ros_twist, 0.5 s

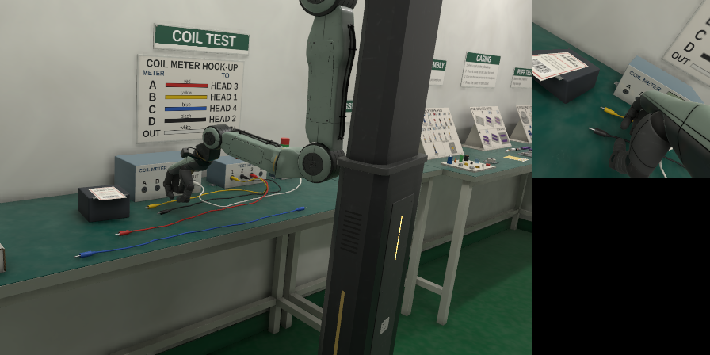R 520 53 34, 3 15 -99, 98 -18 0, 10, tips 22 35 128, 24 77 130, 7 52 89, -13 48 80. Base. Camera -566 1073 510, 57 -78 -25, -79 -60 8

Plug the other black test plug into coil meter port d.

twist: {linear: {x: 0.020, y: 0.046, z: -0.049}, angular: {x: 0.00, y: 0.00, z: 0.29}}
gripper: {position: 0.010}
thumb: {thumb_x: 0.000, thumb_y: 0.000, thumb_z: 0.000}
index: {index_x: 0.000, index_y: 0.000, index_z: 0.000}
middle: {middle_x: 0.000, middle_y: 0.000, middle_z: 0.000}
ring: {ring_x: 0.000, ring_y: 0.000, ring_z: 0.000}
cmd_vel: {linear: {x: 0.000, y: 0.000}, angular: {z: 0.000}}
